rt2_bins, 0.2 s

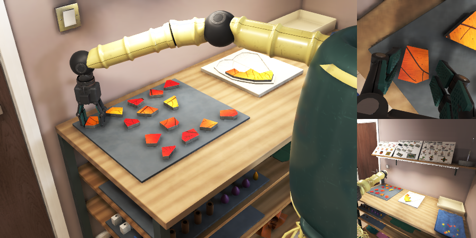R 903 250 35, 0 0 -100, -76 -65 0, 62. Base. Camera -217 861 855, 60 -57 -56, -70 -71 -3

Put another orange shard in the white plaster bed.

0 128 128 128 128 128 128 163 128 128 128
